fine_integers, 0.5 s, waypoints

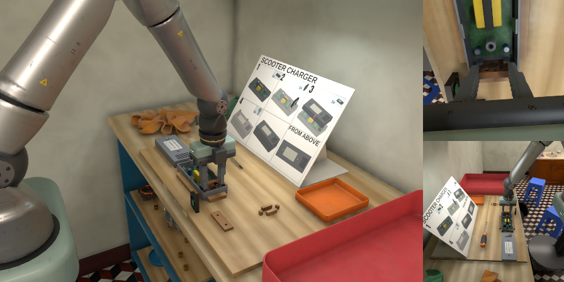R 505 87 856, 0 0 -100, 100 1 0, 39. Camera 119 -633 1391, 42 79 -45, 88 -47 1
50503,8694,85618,22096,22308,33,3899

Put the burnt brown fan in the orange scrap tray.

51977,7601,91094,22092,22306,43,2901
